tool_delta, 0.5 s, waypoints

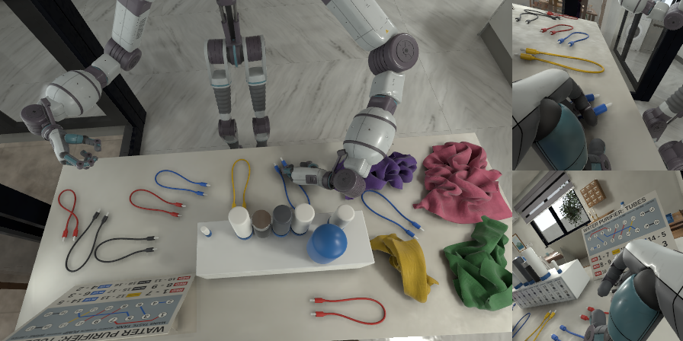R -582 786 447, 90 43 -2, 6 -17 -98, 12, tips 24 35 133, 26 81 135, 8 54 93. L 112 967 479, -16 72 68, 98 2 22, 11, tips 24 -36 133, 26 -81 135, 8 -54 93. Base. Camera 970, -5 90 43, 100 5 0

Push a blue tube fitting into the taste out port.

R500500500t501500499i500500500m500500500 L500494503500501499493t500496500i501507500m500500499 B500500500
